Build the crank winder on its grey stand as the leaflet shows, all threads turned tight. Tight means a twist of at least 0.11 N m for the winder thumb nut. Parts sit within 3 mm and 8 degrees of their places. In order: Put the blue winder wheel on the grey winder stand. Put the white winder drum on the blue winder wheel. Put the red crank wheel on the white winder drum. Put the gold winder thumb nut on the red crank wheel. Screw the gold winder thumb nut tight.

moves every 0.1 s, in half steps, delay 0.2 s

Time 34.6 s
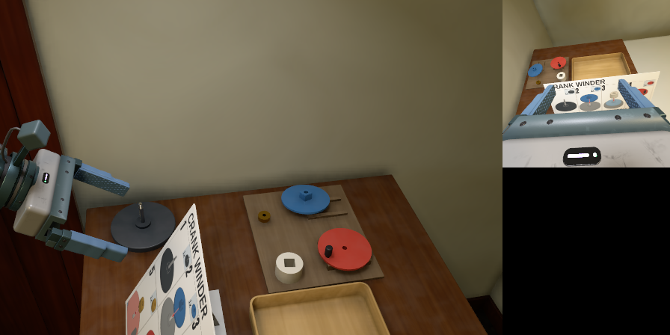C541 R463630371582555513516500401110e367552305

hold
R500494500
R500480500e500482500
R500464500e500464500
R500456500e500456500
R500460500e500458500
R500466500e503460503
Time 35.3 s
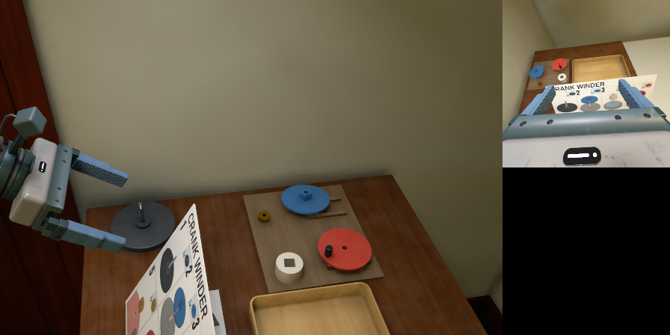C541 R463623371582555513516500401110e367547305

hold
hold
hold
hold
hold
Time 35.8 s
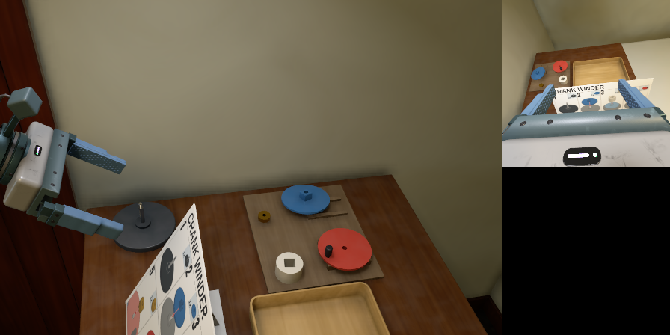C541 R463619371582555513516500401110e367542305

hold
B507500503
B519500508
B533500514
B546501518
B555501522
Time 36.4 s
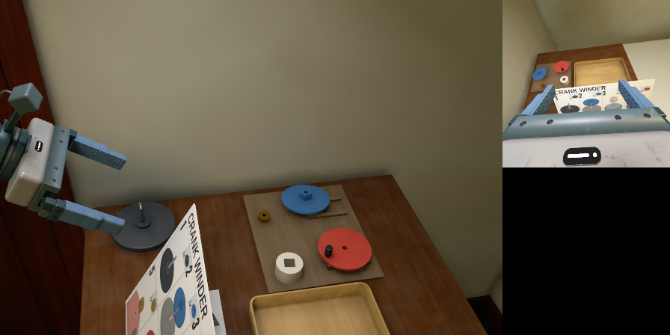C541 R464619377582555515517500401110e371542312

B560501524
B561501524
B558501524
B551501521
R499498499 B540501517
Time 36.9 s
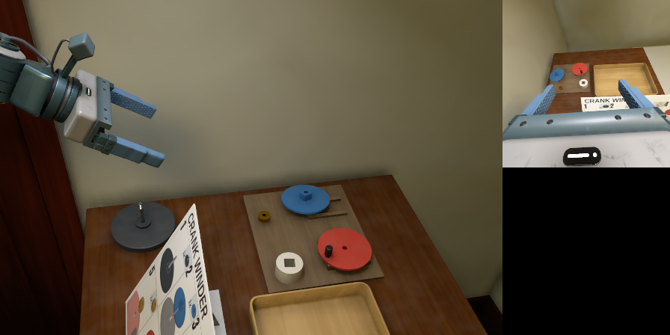C541 R471619412581555521525500403110e383542340

R499498496 B527501511
B513500504
hold
hold
hold
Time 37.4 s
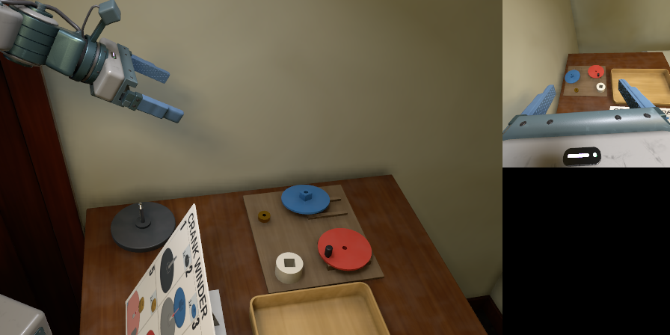C541 R473619431580555525530500404110e387542352

hold
R508512506
R518526514500498500500
R533548527497494500500
R545566537497492500500
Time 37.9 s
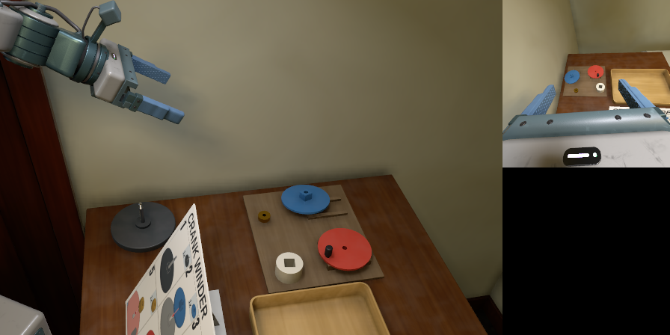C541 R474620431580555525529500404110e389542355

R552576542497494500500
R553580543497494500500
R552580545497492500500
R555580545496490498500
R556580544496492498500
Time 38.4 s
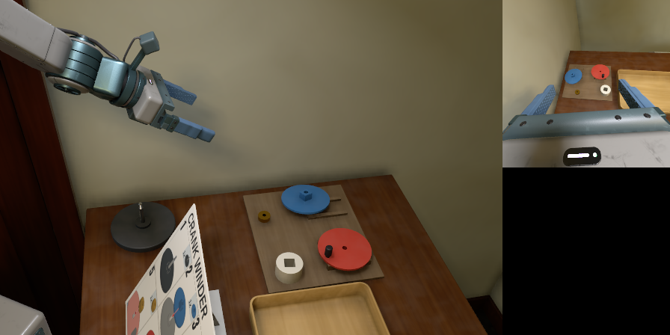C541 R487639442578556528535497406110e404546377

R555580545497492500500
R553580546499492499500
R555580545499492499460
R555580545499492499460
R555578545499492499460
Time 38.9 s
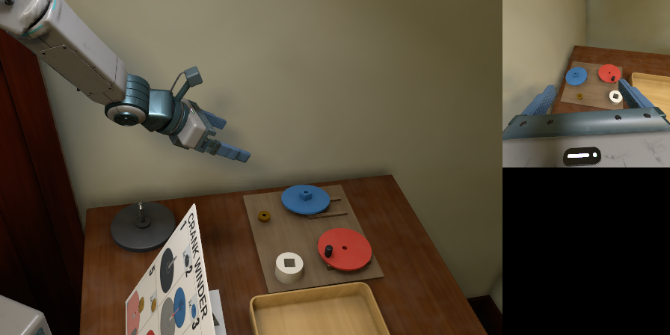C541 R501661454576556531542494409110e422560397

R555578545497490497483
R553580546497490497500
R555580545499492499500
R555578545499492499500
R555578545497492497500
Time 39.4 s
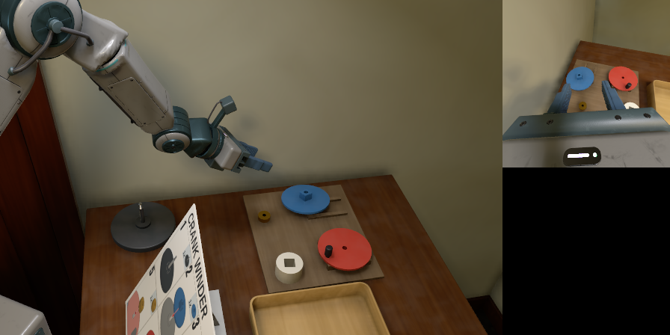C541 R516682466574556536548491413053e439580409

R553578546497492497500
R549570542499492499500
R542558535499494499500
R530540524499496499500
R518524516499496499500
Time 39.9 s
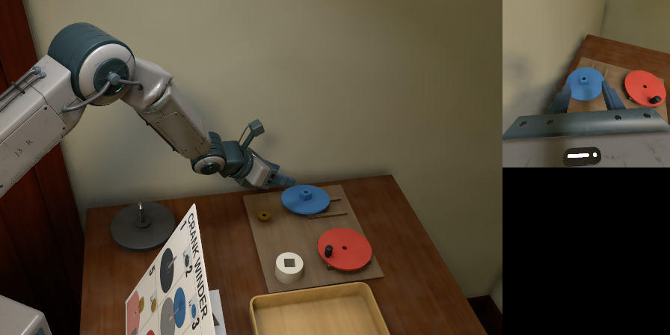C541 R529703477573557539554489417053e449602416

R508508506
hold
R500500500
hold
R501500501
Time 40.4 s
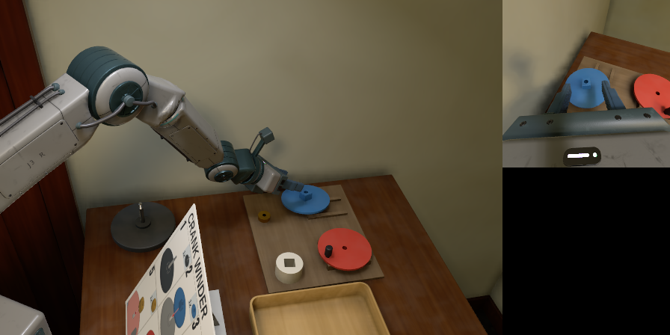C541 R533707480572556540556487418053e451607417

R507508505
R515520508499502499500
R529536514
R537548520497504500500
R539552519
R532546520
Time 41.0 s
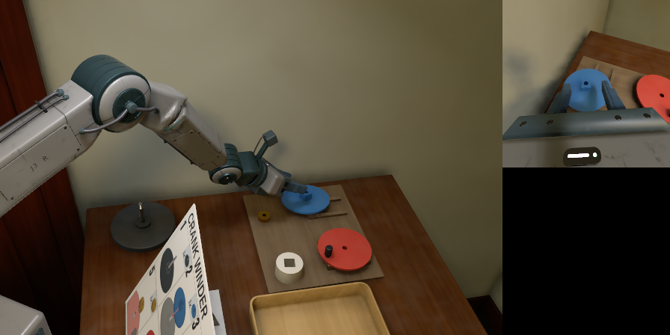C541 R537713482573556539554486417053e451617421

R524532511
R512518508
R504508504
hold
hold
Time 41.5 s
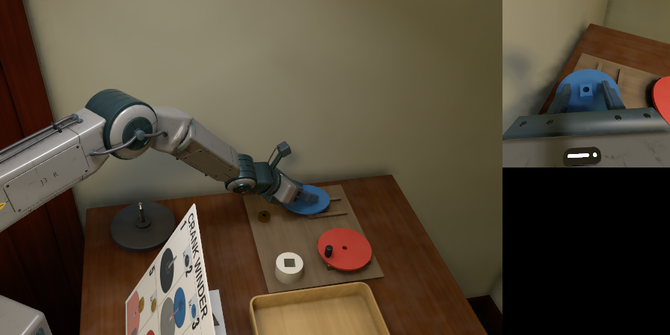C541 R544722486573557538554486417053e451629423

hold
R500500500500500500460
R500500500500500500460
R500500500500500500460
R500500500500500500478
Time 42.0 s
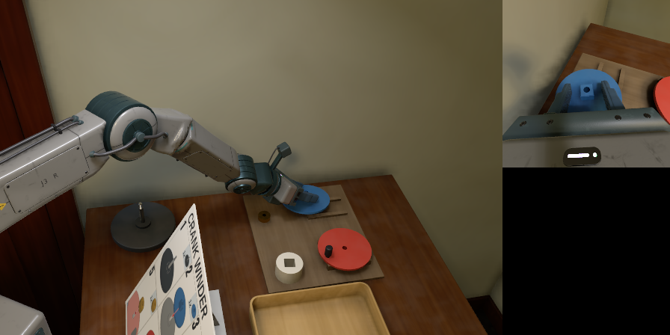C541 R544722486573557538554486417022e451629423

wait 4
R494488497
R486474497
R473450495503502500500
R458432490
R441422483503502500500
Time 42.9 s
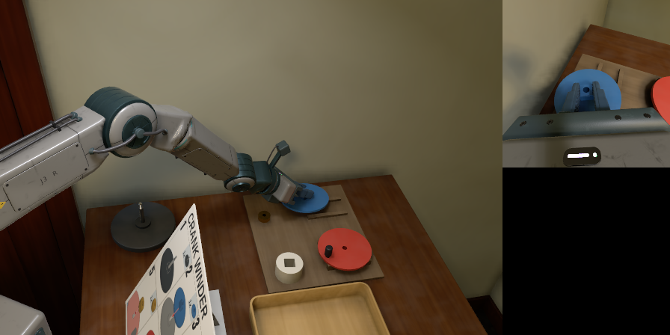C541 R542719485573556538553486417022e451622422

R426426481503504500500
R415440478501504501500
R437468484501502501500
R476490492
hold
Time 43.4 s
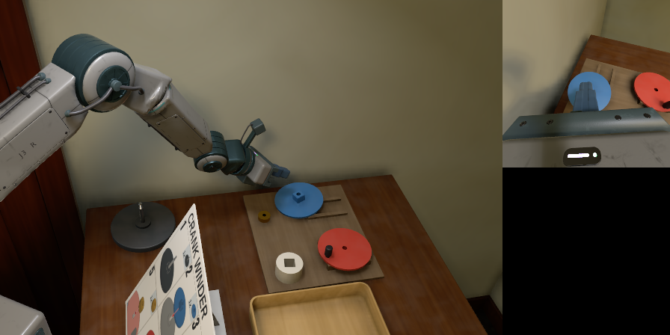C541 R524701481574556538552488415000e443599419

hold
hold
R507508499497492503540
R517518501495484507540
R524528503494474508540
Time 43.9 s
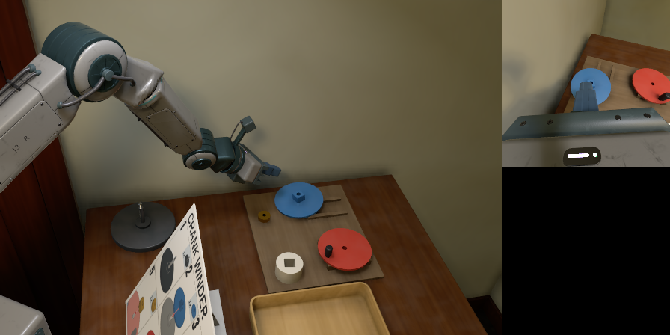C541 R523701481573556539553488416002e444599419

R527532503492468510519
R528536501494464511500e587540420
R530536503495462510500e603556393
R532534503498462507500e600576384
R534532507501464504500e578586399
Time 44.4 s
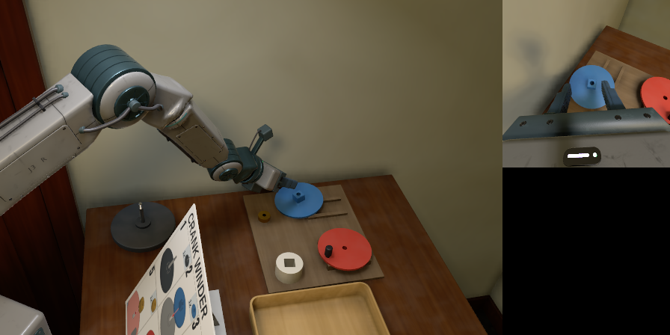C541 R531710481555565553575489435052e463608403

R532538514503470503500e551592437
R529546520503478500500
R519540518503486500500
R509528513
R504512507
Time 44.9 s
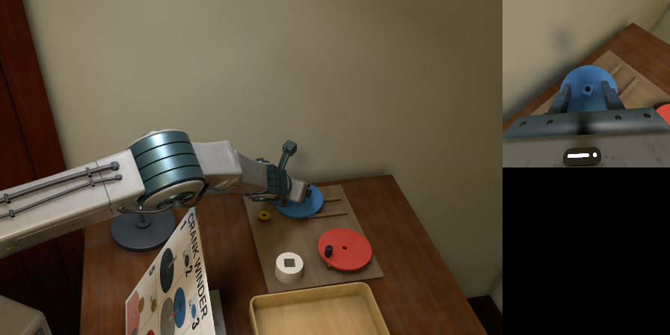C541 R538720484541566563588490454052e475629390

hold
R500500500
hold
R500500500500500500460
R500500500500500500460
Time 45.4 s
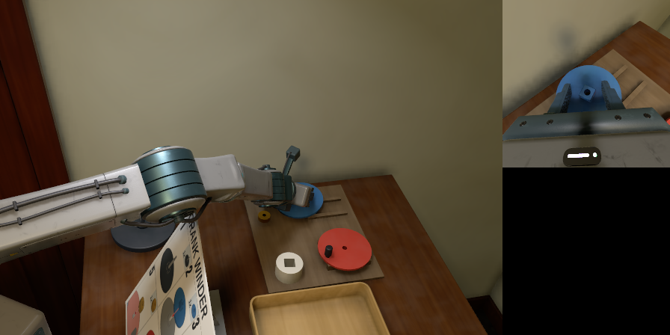C541 R539722485540565565589491455052e475632390

R500500500500500500460
R500500500500500500490
R500500500500500500490
R500500500500500500490
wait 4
R500500500500500500523
hold
hold
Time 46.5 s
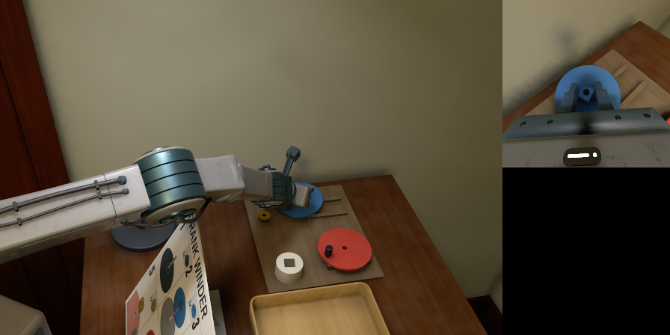C541 R539722485540565565589491455030e475632390

hold
hold
hold
R493480490
R485460478
R480434464e511434447
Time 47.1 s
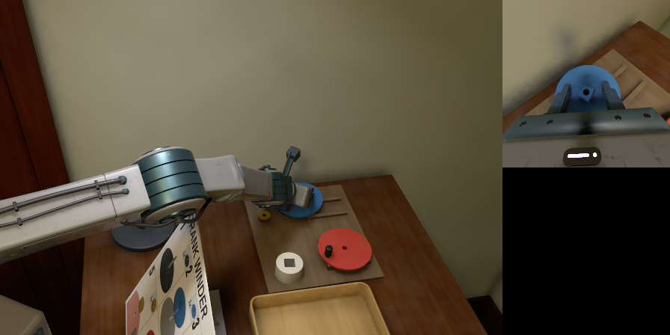C541 R538721485540565565589491455053e475630389

R474426456e510428434
R476436462501500499500e507442442
R484458477500500497500e502462463
R492482491
hold
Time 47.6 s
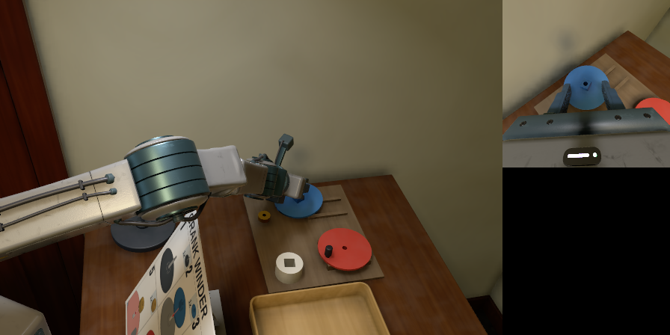C541 R533706475541564565588490454053e477615376

hold
hold
R500506500494508503500
R500512503488518505500
R498516507483526505500
R501516504481530503500
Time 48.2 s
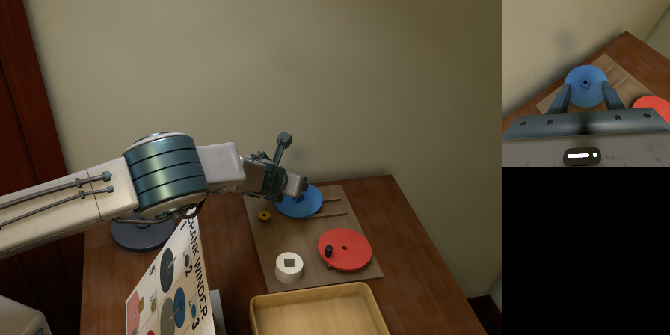C541 R533706475542567561587489451053e474611382

R503512506486534502500
R504512507492538500500
R504512510502536496500
R502514511512532492500
R508520512520528490500
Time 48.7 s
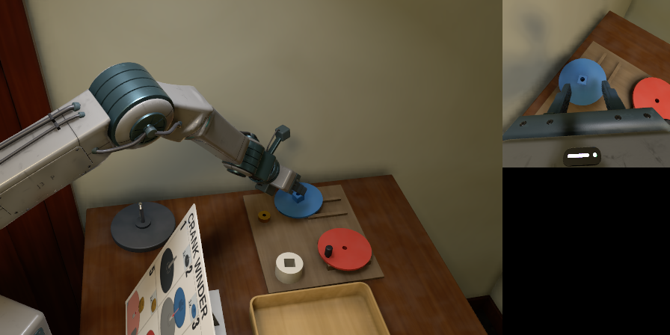C541 R533710478557573539567486428053e460607406

R512524519525520488500
R522538524520512492500
R529548523512506495500
R525542515
R515526511501500499500
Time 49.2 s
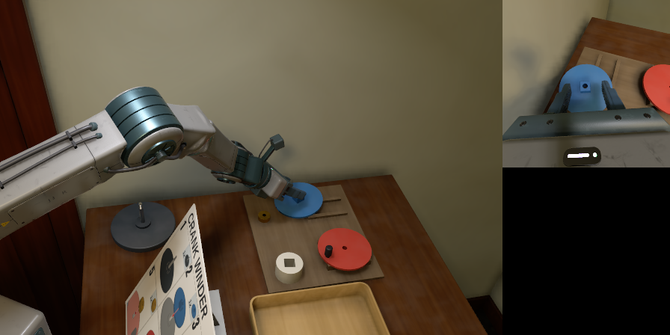C541 R537717482568562539554494416053e466622405

R507510505
hold
hold
R500500500
R500500500500500500460
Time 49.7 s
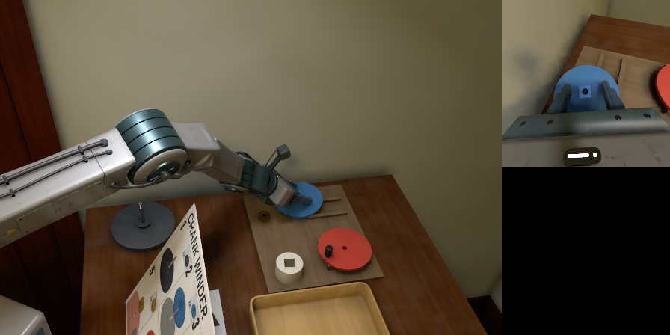C541 R540722484568561539553495416053e466627406

R500500500500500500460
R500500500500500500460
R500500500500500500479
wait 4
R496488498
R492474497500498500500
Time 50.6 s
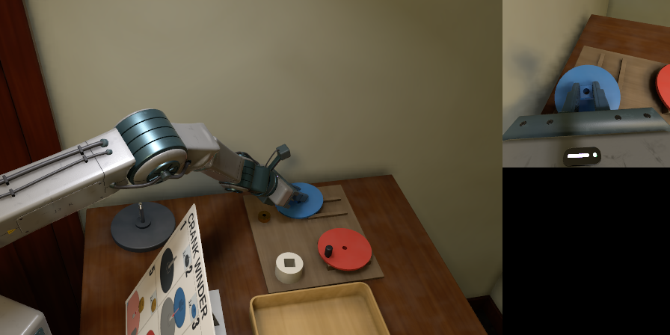C541 R540722484568561539553495416022e466627406

R485452492499496501500
R475434488498494504500
R459426478498492504500
R439430469498492504500
R424450461497490506500e495418453
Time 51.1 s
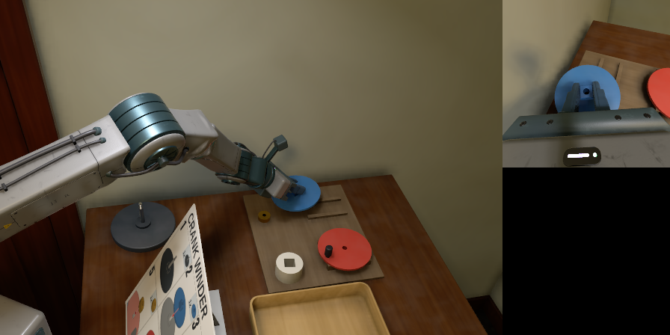C541 R535711482566563541556495418022e465611402

R411470456497488506500e500434449
R406488453497488506500e501450450
R406496453497488506500
R403500453498486504500
R403498453498486504500
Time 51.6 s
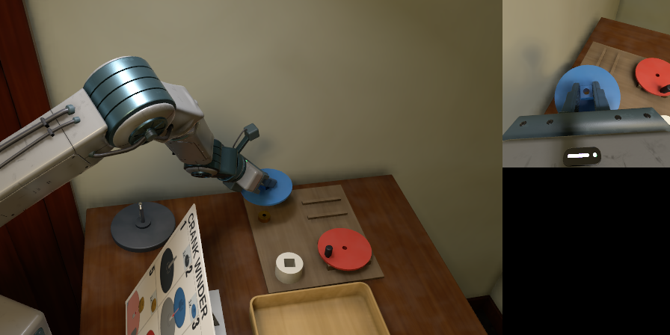C541 R513702471559566546564496424022e464594389

R403498453498488504500
R404498455498488504500
R404498455498488504500
R406498453500488506500
R414498459501488504500
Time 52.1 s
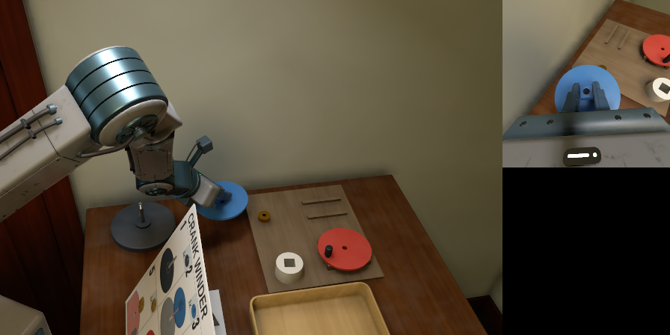C541 R488701459551569552573497432022e463587380

R429500464500490503500
R452500477500494503500
R469500487499496501500
R486500494
hold
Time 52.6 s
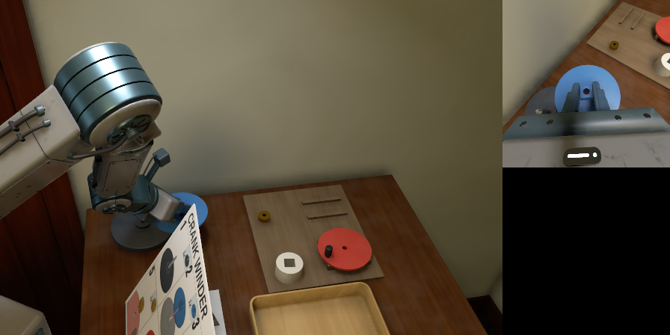C541 R469701449544570556579499438022e463584377

hold
hold
R487500506
R471500516
R449502530e495512539
